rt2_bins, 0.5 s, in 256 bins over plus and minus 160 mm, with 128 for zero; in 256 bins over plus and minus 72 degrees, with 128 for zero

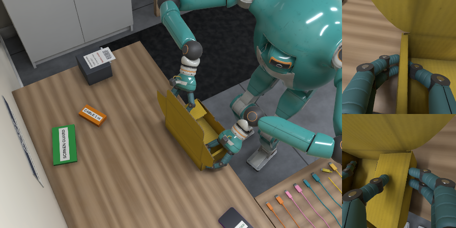R 579 -88 74, 55 36 -75, 14 -93 -34, 34, tips 0 -26 146, 12 25 147, -12 25 147. L 626 129 28, 77 -5 -63, -7 -100 -1, 4, tips 0 16 144, 12 -6 145, -12 -6 146. Base. Camera 1104 431 1199, -37 -40 -84, -75 66 2

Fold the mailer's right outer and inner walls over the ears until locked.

0 130 130 124 118 123 121 186 128 128 128 128 128 128 128 128 128 128 128 128 128 128 128 255 128 128 128 128 128 128 128 128 128 128 128 128
